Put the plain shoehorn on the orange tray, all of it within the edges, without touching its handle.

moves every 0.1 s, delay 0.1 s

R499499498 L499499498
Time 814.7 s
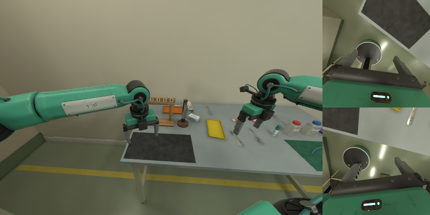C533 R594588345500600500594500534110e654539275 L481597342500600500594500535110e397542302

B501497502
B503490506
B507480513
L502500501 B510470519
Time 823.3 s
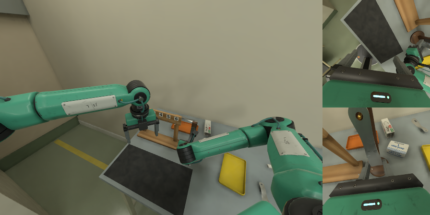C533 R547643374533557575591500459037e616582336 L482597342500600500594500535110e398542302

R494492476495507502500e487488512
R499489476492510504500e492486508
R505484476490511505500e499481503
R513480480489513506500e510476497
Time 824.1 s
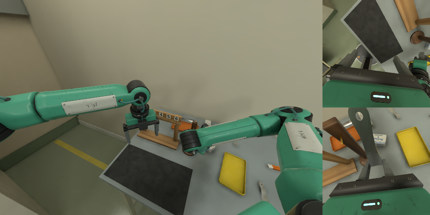C533 R554630359541579547575501434037e620569335 L482597342500600500594500535110e398542302

R527478511490514510500
R525481516491514511500
R522485520492514511500
R518490524492513511500
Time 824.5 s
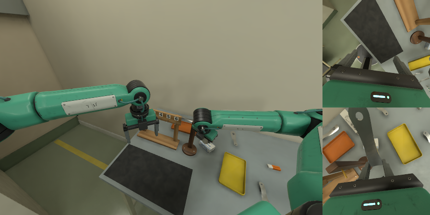C533 R565622364535590527560501420037e633565324 L481597342500600500594500535110e397542302

R514494527492513511500
R509498529494513512500
R505503529495513512500
R500508530495513513500
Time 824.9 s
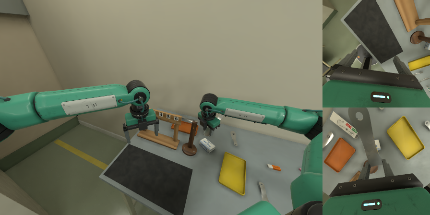C533 R571621376522597511544500410037e636564320 L481597342500600500594500535110e397542302

R496511531495513513500
R492515532496513513500
R488518532497513514500
R485521532498514514500
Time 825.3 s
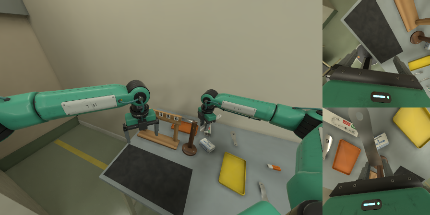C533 R569626390504600501525500403037e633566324 L481597342500600500594500535110e397542301

R483522532499514514500
R480524532499513514500
R478525532500514514500
R477526532501514514500
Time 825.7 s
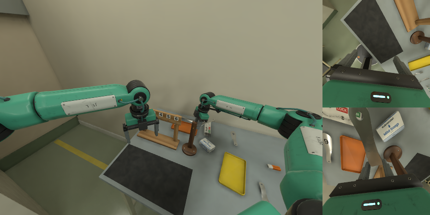C533 R561636405483598499506500400037e626571330 L481597342500600500594500535110e397542301

R477526532501514514500e478515516
R476526532502514513500e476517516
R475525533503514513500
R475524533504514513500
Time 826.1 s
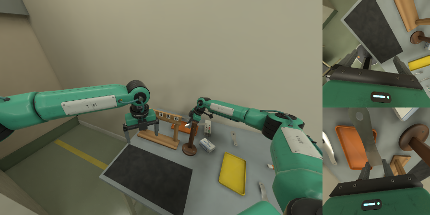C533 R552647419464593505485500401037e618577336 L481597342500600500594500535110e397542301

R475523534504514513500
R477520531504513512500
R481516527504512510500
R485511522504509507500
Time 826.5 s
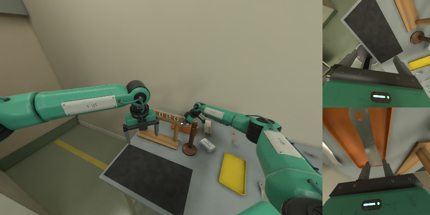C533 R543657434450585518466500406037e608587340 L481597342500600500594500535110e397542301

R489507516503506505500
R493502508502504503500
R497500501
hold
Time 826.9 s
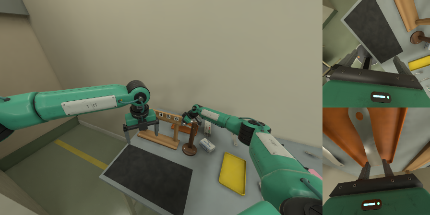C533 R539660440446580525458500409037e602592342 L482597342500600500594500535110e398542301

hold
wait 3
R499497499
hold
hold
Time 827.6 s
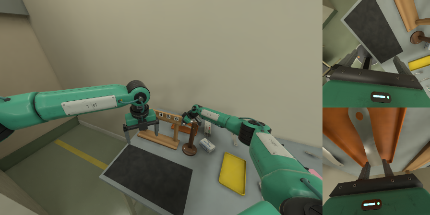C533 R539659440446580525458500409037e602592342 L482597342500600500594500535110e397542301

hold
R500501498
R501504498
R501507498
R501508498
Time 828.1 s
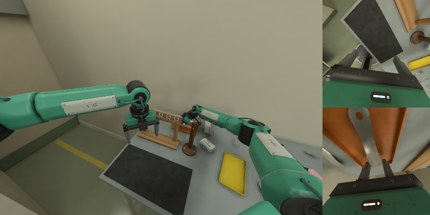C533 R539660440446580525458500409037e601592342 L482597342500600500594500535110e397542301

R500507498
R500505498500500500500
R500502498
R500501498
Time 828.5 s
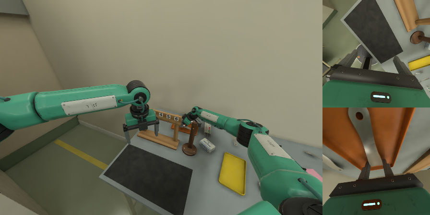C533 R540664440446580525459500409037e600594342 L482597342500600500594500535110e397542301

hold
hold
R499499499499500500520
hold
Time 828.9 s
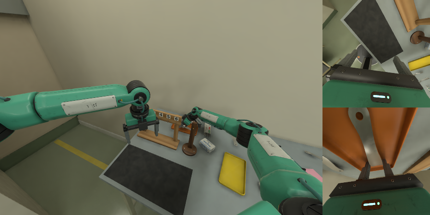C533 R540664440446580525458500409037e600594342 L482597342500600500594500535110e398542301

hold
hold
R502493497
R507483496
R513468494500500500520
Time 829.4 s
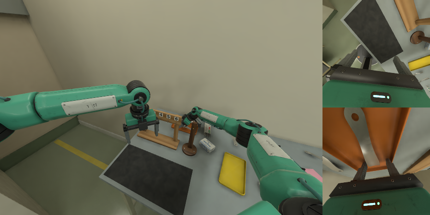C533 R540664440446580524459500409057e600594342 L482597342500600500594500535110e398542301

R517456491
R517453491501500500518
R515459492
R509473494
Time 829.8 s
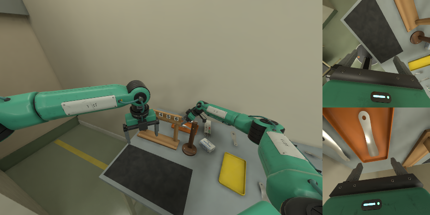C533 R546649437446580525458500409088e611586339 L482597342500600500594500535110e397542301

R504487497
hold
hold
hold
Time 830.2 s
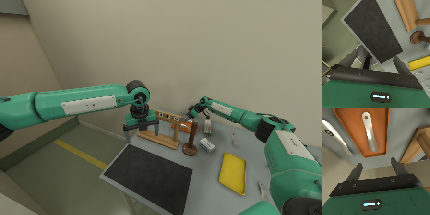C533 R549642436446580525458500409088e614583337 L481597342500600500594500535110e397542301

hold
hold
hold
hold
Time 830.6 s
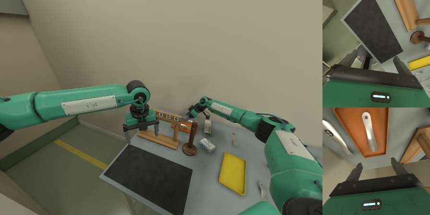C533 R549642436446580525459500409088e614583337 L481597342500600500594500535110e397542301

hold
hold
hold
hold
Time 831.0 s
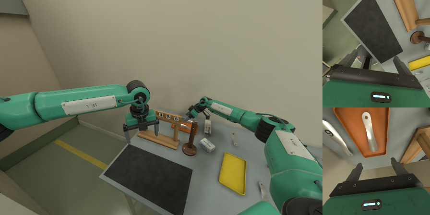C533 R549642436446580525459500409088e614583337 L481597342500600500594500535110e397542301

done
